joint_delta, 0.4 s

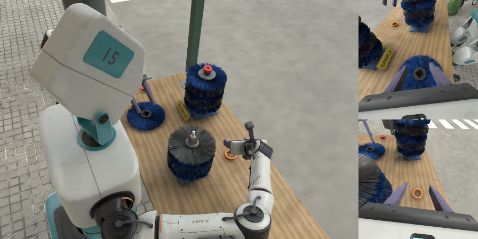R joints 95 27 -108 77 -55 36 -38, 605 6 130, 24 66 -71, 94 -35 -1, 75. L joints 12 99 -42 95 -31 60 -103, 365 396 75, 18 -68 -71, -97 -26 0, 75. Torso joints 325. Base. Camera 15 -522 1078, 34 58 -74, 89 -45 6

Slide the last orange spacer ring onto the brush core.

R405446516411491469436500 L500500500500501501499500
